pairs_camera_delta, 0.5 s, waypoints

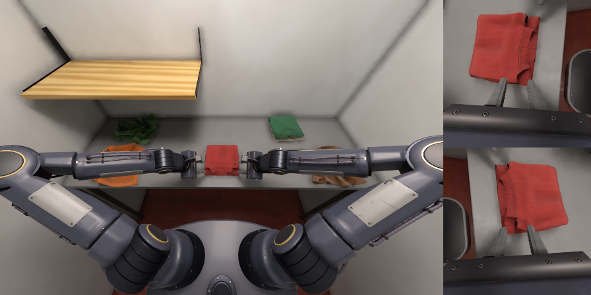R 90 92 689, -47 19 86, 7 -96 25, 36. L -90 90 689, 47 20 86, 6 97 -25, 35. Base. Head 0 52. Camera 1468, 0 -61 -79

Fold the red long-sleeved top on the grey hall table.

R: position x=+0 y=-3 z=+3 rotation rx=-10.8 ry=+8.3 rz=+18.0 grip=+3 | L: position x=+0 y=-2 z=+3 rotation rx=-11.3 ry=-8.5 rz=-17.9 grip=+3 | base forward=+0 left=+0 turn_left=+0.0 | head pan=+0.2 tilt=-0.1
